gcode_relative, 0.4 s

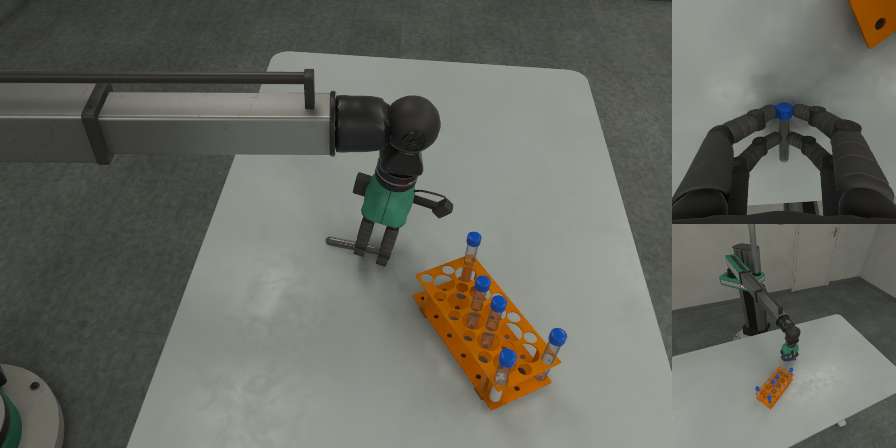R 650 777 20, -13 -9 -99, 60 -80 0, 16, tips 18 -15 146, 18 16 146, -18 10 145, -18 -11 146. Camera 1133 323 745, -55 43 -72, 61 79 0

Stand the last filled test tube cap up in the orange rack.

G91 G1 X0.1 Y0.2 Z33.8 A-0.1 B0.1 C0.0 S0.6
M100 (thumb) 0.0 0.9 -1.1
M100 (index) 0.0 -1.5 -1.1
